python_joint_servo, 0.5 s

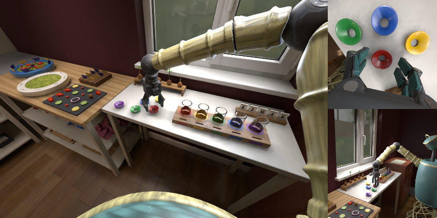R joints 123 4 62 97 -56 -65 37, 645 200 844, -1 0 -100, 64 -77 0, 78. Torso joints 442. Base. Camera 132 19 1298, 73 17 -67, 23 -97 0
arm.servo_j([2.150, 0.067, 1.082, 1.690, -0.982, -1.136, 0.642])
arm.gripper.move(0.078)
torso.move(0.442)
base.move(0.000, 0.000, 0.000)

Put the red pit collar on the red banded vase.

arm.servo_j([2.143, 0.063, 1.070, 1.694, -0.988, -1.122, 0.644])
